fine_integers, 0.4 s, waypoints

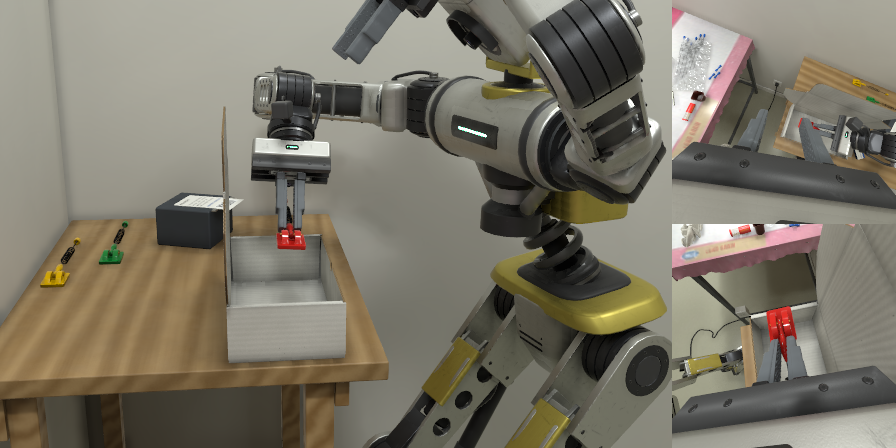R 381 -36 162, 24 60 -77, 95 -29 7, 10. L 361 118 411, 61 -9 -79, -14 -99 0, 45. Base. Camera 747 964 485, -38 -88 -29, -92 40 1
38072,-3567,16206,-21170,-16132,-8319,985,36077,11822,41141,29213,-2033,10070,4535,0,0,0

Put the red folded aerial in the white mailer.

39227,-3461,7811,-20961,-15725,-7610,734,36081,11830,41118,29214,-2034,10069,4535,1,-1,3
